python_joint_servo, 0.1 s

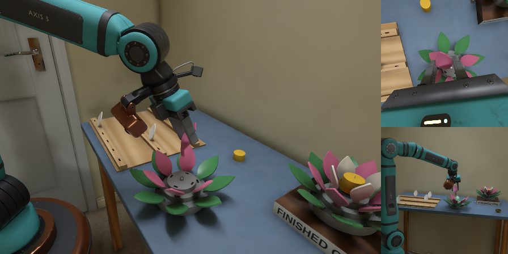R joints 45 -7 114 10 51 131, 502 -400 150, 36 -18 -92, -4 -98 17, 38. Camera 204 -792 406, 56 71 -42, 79 -61 2
arm.servo_j([0.785, -0.123, 1.994, 0.166, 0.885, 2.283])
arm.gripper.move(0.038)

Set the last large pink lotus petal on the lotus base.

arm.servo_j([0.827, -0.031, 1.957, 0.251, 0.856, 2.496])
arm.gripper.move(0.036)
